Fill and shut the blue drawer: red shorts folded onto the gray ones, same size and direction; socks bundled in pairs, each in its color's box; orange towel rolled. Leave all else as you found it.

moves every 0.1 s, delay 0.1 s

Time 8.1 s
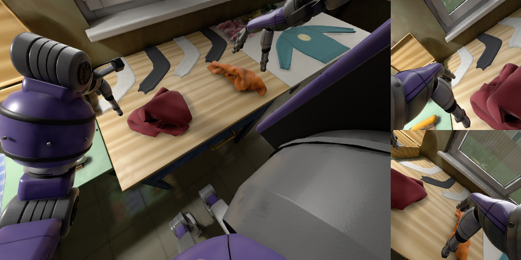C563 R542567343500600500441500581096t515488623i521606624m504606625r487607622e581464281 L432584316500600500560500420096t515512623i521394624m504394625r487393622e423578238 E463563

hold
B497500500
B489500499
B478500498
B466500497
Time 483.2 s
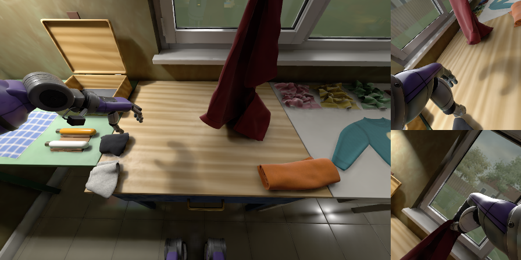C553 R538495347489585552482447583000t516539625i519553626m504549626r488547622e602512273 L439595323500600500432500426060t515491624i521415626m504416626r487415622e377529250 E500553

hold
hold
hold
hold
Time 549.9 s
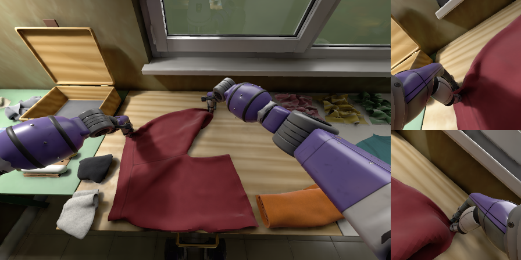C553 R520627377500600500486500599001t515536626i522552626m504553627r487550622e562565289 L422627336500600498518498402003t515464625i521445626m504447626r487450622e384557253 E500553

R499499500t500515496i499493498m501497498 L500500500t500496499i500507498
R499493499501499500500t501522493i499488496m501495497 L500495499501500500500t501489497i499507498m500505498
R500487499502499500500t502525490i498485494m501493496 L500490498502500501500t502481494i498510496m501507496
R501484499503499501500t502525490m500492496e512494500 L500487498502500501500t503474490i498514494m501509495
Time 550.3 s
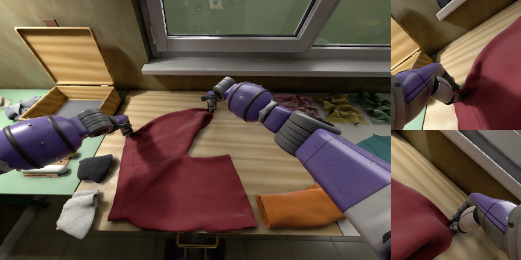C553 R520625376500600500485500599000t515538625i522551626m504552626r487548622e563565289 L422625336500600499518499402000t515464626i522448626m504450627r487453622e384557253 E500553

R501483499503498501500 L500486499502500500500
R500484498502498501500 L500487499502500500500
R500487498502499500500 L500488498502500500500
R500491499 L500492499
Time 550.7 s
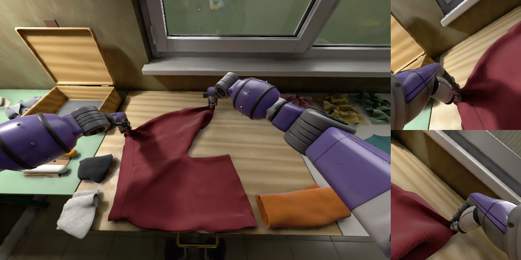C553 R520618376499600504483496598000t515539625i521552626m503552626r487548622e568563288 L423620335500600502518503402000t515463625i523449626m503450626r487453622e382555251 E500553

R500497500
hold
hold
hold
hold
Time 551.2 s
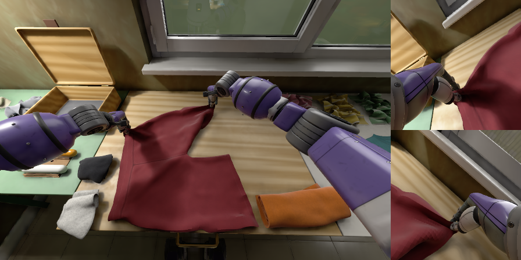C553 R520617376499600505483495598000t515539625i521552626m503552626r487548622e569562288 L423619335500600503518503402000t515463625i523449626m503450626r487453622e382554251 E500553

hold
L501500500
hold
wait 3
R500492499500498499500 L500497499500499499500
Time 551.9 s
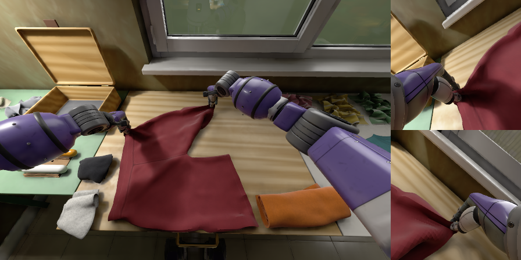C553 R520617376499600505483495598000t515539625i521552626m503552626r487548622e569562288 L423619335500600503518503402000t515463625i523449626m503450626r487453622e382554251 E500553

R501483497501495498500 L500493498501497497500
R502474495502493497500 L501490497501496495500
R502470493502493497500 L501489496500495493500
R501470491501493496500 L500488496500495493500
